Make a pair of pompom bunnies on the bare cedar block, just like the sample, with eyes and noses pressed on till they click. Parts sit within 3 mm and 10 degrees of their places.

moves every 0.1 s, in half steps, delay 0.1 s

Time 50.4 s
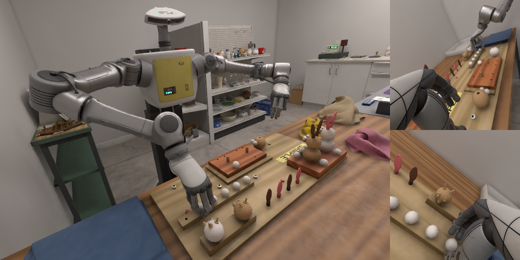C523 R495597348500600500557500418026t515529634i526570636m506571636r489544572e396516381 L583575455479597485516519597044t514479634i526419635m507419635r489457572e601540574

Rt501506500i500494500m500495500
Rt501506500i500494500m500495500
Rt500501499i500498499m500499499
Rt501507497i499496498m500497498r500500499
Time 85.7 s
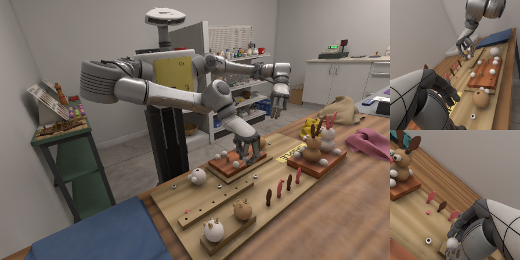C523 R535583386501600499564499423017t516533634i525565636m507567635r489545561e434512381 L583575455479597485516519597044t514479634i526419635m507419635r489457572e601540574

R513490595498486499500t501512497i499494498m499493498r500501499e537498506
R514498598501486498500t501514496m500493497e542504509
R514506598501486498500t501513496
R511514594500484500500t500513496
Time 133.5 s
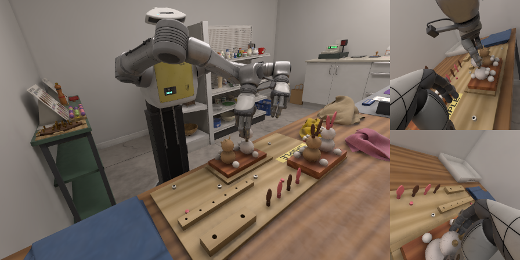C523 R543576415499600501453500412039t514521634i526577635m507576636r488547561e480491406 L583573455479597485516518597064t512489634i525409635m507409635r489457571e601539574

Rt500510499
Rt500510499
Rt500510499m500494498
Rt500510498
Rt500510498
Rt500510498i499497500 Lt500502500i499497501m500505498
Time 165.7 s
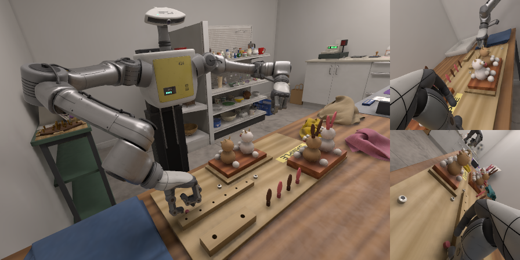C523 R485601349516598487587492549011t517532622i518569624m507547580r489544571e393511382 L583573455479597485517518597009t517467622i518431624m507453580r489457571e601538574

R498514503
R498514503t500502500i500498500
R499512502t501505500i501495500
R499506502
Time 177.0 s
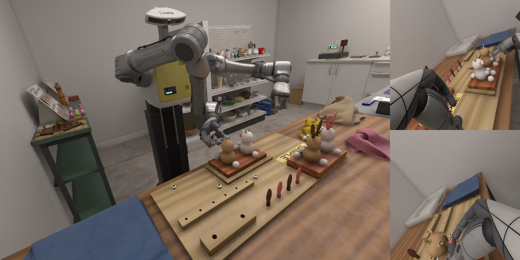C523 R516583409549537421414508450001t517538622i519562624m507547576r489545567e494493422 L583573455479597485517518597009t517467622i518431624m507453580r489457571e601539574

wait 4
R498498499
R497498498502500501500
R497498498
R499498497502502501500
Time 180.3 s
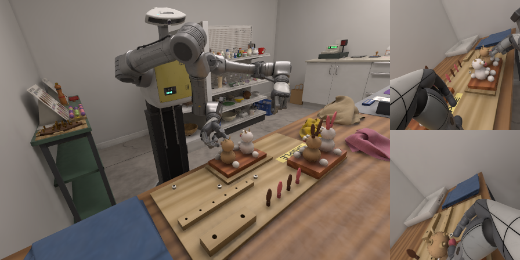C523 R517583407548538421413508451009t517533623i518568624m507547577r489544569e493493421 L583573455479597485516518597009t517467622i518431624m507453580r489457571e601539574

R493498507m500500502r500500502
R488496514m500500502
R484494520
R480490523502500501500t500498499i500502499
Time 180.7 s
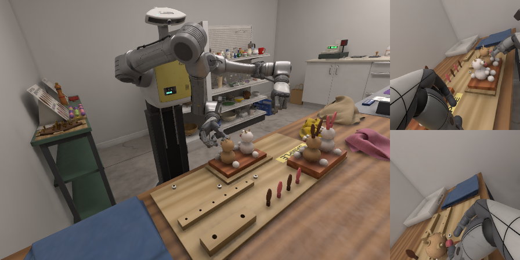C523 R516583409548538421413508451009t517533623i518569624m507547579r489544571e493493421 L583573455479597485517518597009t517467622i518431624m507453580r489457571e601539574

R477484523506502502500
R479476517512504503500t500498500
R481464507522506507500
R481456497529508510500
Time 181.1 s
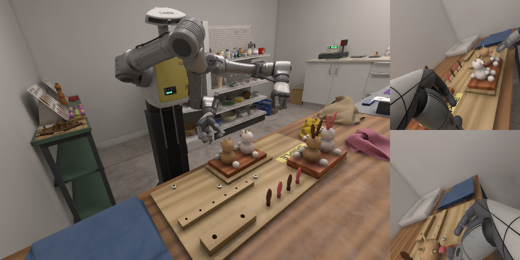C523 R511578413545547424412510453012t516531622i518571623m507547580r489544571e490486419 L583573455479597485516518597009t517467622i518431624m507453580r489457571e601539574

R479454488531510511500
R477458480533512512500
R478466471533512512500
R482476462533512512500
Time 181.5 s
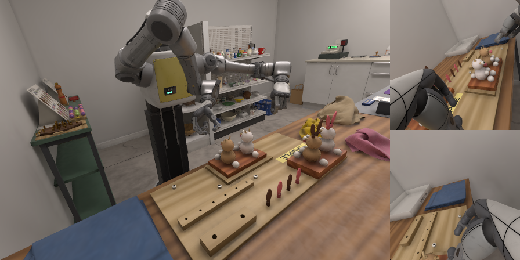C523 R507571411536565433408512462012t516530622i518571623m507547580r489544571e479476412 L583573455479597485517518597009t517467622i518431624m507453580r489457571e601539574

R488486449533512515500
R496496435533514515500
R504506423530514516500
R511518416529514514500
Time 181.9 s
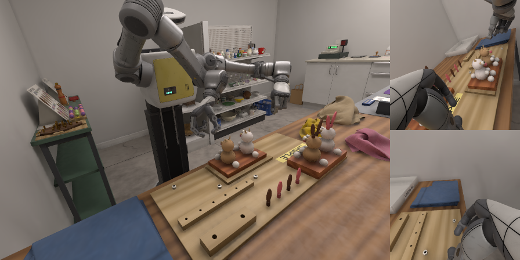C523 R505570399522583449404509474012t516530622i518571623m507547580r489544571e463471402 L583573455479597485516518597009t517467622i518431624m507453580r489457571e601539574

R516534415529514514500
R517552420526514515500
R517570432522512514500
R514582447520510513500
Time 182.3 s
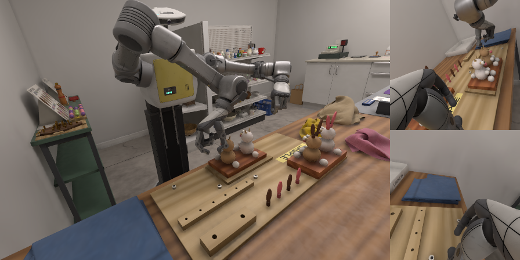C523 R509582381505595469401501487012t516530622i518571623m507547580r489544571e461485395 L583573455479597485516518597009t517467622i518431624m507453580r489457571e601538574

R508588462517510511500e537588498
R505582474513508509500e535580505
R503562488508504506500
R501538496503502502500
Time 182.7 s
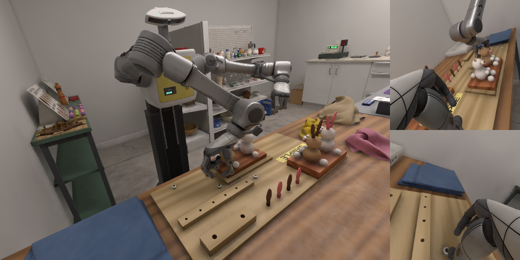C523 R510599374496598480400494493012t516530622i518571623m507547580r489544571e467501395 L583573455479597485516518597009t517467622i518431624m507453580r489457571e601538574

hold
hold
R499498502
hold
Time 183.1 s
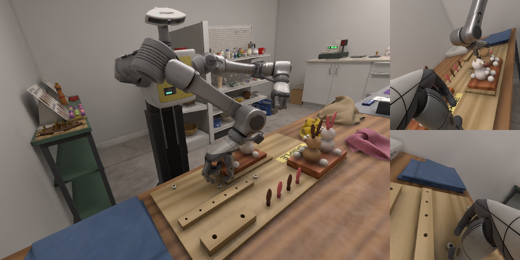C523 R510601374496598480400494493012t516530622i518571623m507547580r489544571e468503395 L583573455479597485517518597009t517467622i518431624m507453580r489457571e601538574

R497500501500500500500
R497502501
R497506501
R497510501
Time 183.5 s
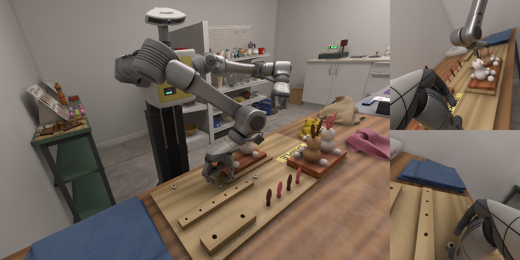C523 R510601374495598480400494493012t516530622i518571623m507547580r489544571e468504395 L583573455479597485516518597009t517467622i518431624m507453580r489457571e601538574

R497512501
R497514501
R497514501t500503500i500498500
R496516502t500504500i500496500
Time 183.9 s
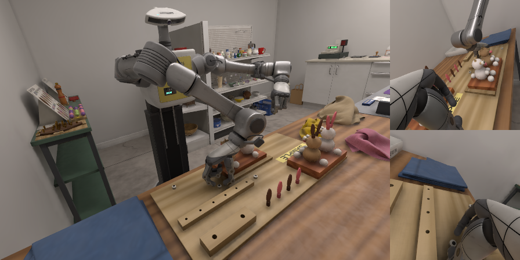C523 R511603374496598480400494493011t517531621i518571623m507547580r489544571e468506395 L583573455479597485517518597009t517467622i518431624m507453580r489457571e601538574

R496516502i500496500
Rt500503501i500495500
Ri500495500
Rt500502501i500495500
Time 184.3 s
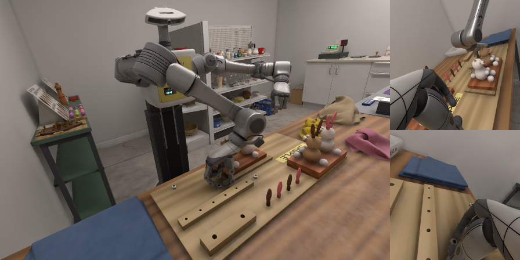C523 R511604374497598480400496494005t517535621i518566624m507547580r489544571e468506395 L583573455479597485516518597009t517467622i518431624m507453580r489457571e601539574

R493514503t500502501i500495500
Ri500495500
Rt500502501i500495500
R492508504i501495500
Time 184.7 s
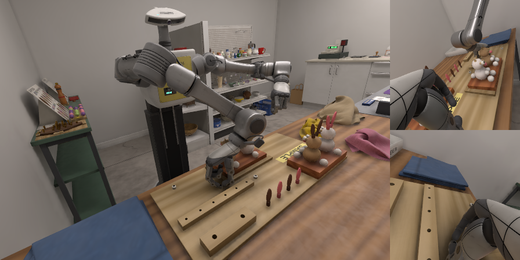C523 R511604374497598480400496494001t517537621i519560624m507547580r489544571e468506395 L583573455479597485517518597009t517467622i518431624m507453580r489457571e601539574

R492502504501500503500t500499501i501498499r500500499
R494492506499502502500m500500498r500500498
R494474508497504498500t500502500i500497498r500500497e501478503
R495448511491510492500m500500497
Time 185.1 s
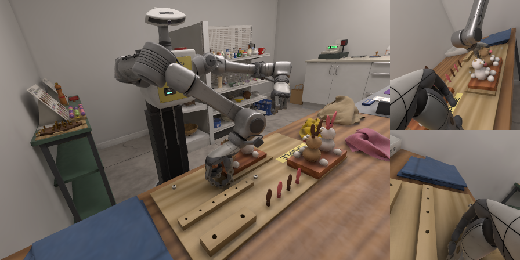C523 R510602375497598479400496496000t517536622i520558623m507547578r489544569e467504394 L583573455479597485517518597009t517467622i518431624m507453580r489457571e601539574

R492430516486518488500
R490424522484522484500t500501501i500499501m499500503r500500503
R490428529485524483500t500503501i500499501e476438500
R489438534485526480500t501504500e476440503
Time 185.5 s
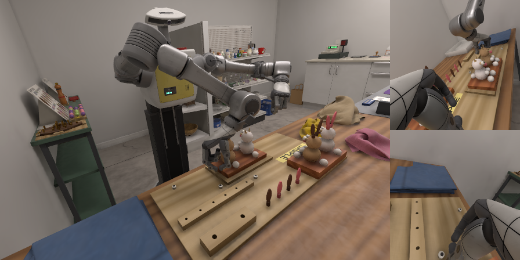C523 R510588378503595470400506508000t518538622i520556624m507546578r489544570e463494394 L583573455479597485517518597009t517467622i518431624m507453580r489457571e601538574

R488448540485526480500t501505500
R488462540486522481500t501505500
R493480524493512488500t501505500
Rt500502499i500497498m500500499r500500499
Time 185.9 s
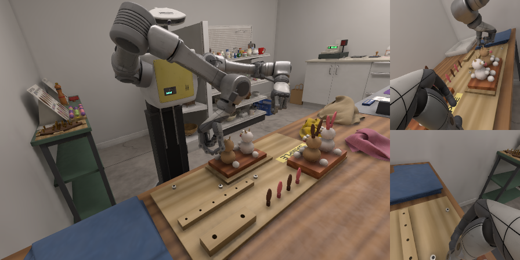C523 R508578386511590458405522523000t518543623i520557625m506547580r489544571e457481394 L583573455479597485517518597009t517467622i518431624m507453580r489457571e601539574

Rt500502499m500500498r500500498
R497500501500500500500m500500497r500500497
Rt500502499
R498506496501496503500t500498500i500502500m500500499r500500499
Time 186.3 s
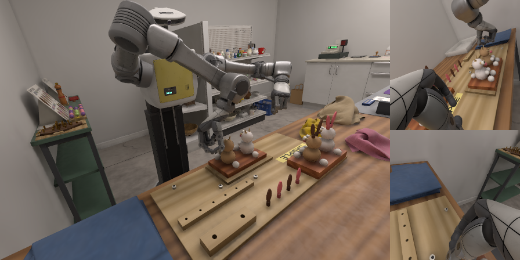C523 R508579386511590458405522523000t518543622i520556624m507547577r489544568e457481394 L583573455479597485517518597009t517467622i518431624m507453580r489457571e601539574

R499516490506492506500t499492500i499509500m500500502r500500502
R503532481511486512500t498489500i498514500r500500503
R505546474513482516500t498491500i498512500m500500503
R507554471514478519500
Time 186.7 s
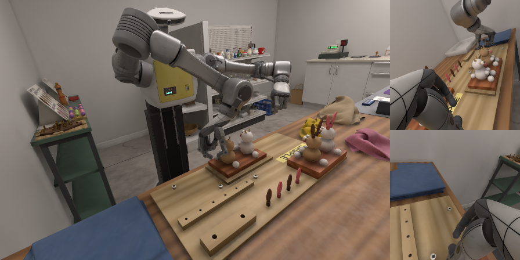C523 R509584383507593464402514517007t517534622i518567624m507547579r489544571e459485394 L583573455479597485516518597009t517467622i518431624m507453580r489457571e601539574

R508556470515476520500
R507554471517476518500e533558508
R506550473514478514500e534552511
R504536479509484511500e523544508
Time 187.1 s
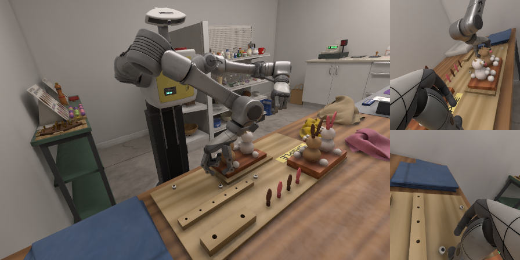C523 R511597376498598478400498499012t516531622i518571624m507547581r489544571e467500395 L583573455479597485517518597009t517467622i518431624m507453580r489457571e601539574

R500524486507488507500e516532506
R499512494e508518503
hold
hold
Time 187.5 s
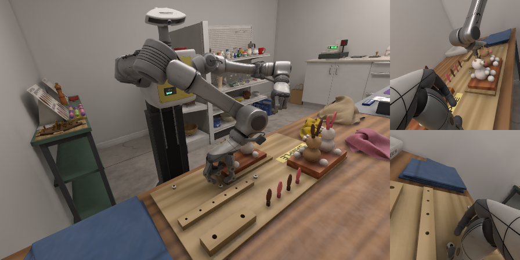C523 R511601374496598481400494494012t516531622i518571624m507547581r489544571e468504395 L583573455479597485517518597009t517467622i518431624m507453580r489457571e601539574

hold
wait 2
R497496501
hold
hold
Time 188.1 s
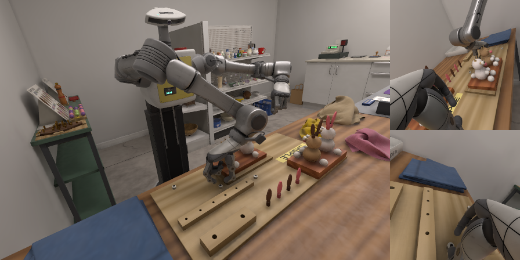C523 R511600374496598481400495494012t516531622i518571624m507547581r489544571e468504395 L583573455479597485516518597009t517467622i518431624m507453580r489457571e601539574

hold
R497502501
R497504501
R497508501
R497512501
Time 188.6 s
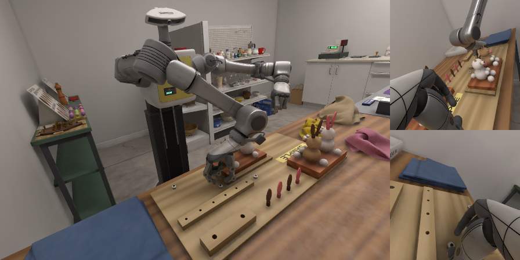C523 R511602374496598481400495494012t516531622i518571624m507547581r489544571e468504395 L583573455479597485516518597009t517467622i518431624m507453580r489457571e601539574

R497516501
R497516501
R498514503t500499500
R497514505
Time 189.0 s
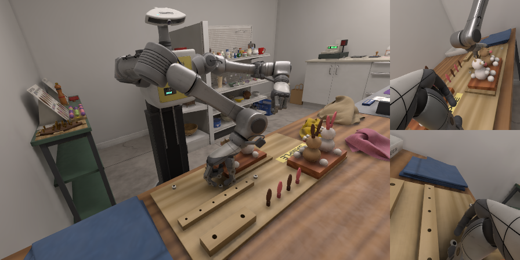C523 R511604374496598481400495494010t517533621i518571624m507547581r489544571e469506395 L583573455479597485517518597009t517467622i518431624m507453580r489457571e601538574

Rt499497501
R495512504t499496502
hold
Rt499495503
R497510505
